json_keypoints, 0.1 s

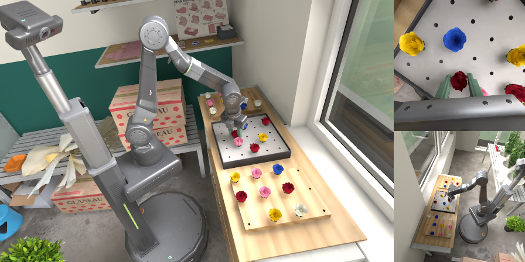R 410 -267 70, 11 3 -99, 26 -97 0, 35. Base. Camera -156 -852 751, 41 67 -62, 79 -60 -12
{"arm": {"points": [396.2, -269.9, 189.5, 402.9, -240.2, 70.3, 417.0, -293.0, 70.4]}, "base": [0.0, 0.0, 0.000]}

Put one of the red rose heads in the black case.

{"arm": {"points": [396.1, -270.1, 187.1, 400.6, -232.0, 67.8, 418.9, -301.3, 67.9]}, "base": [0.0, 0.1, 0.000]}
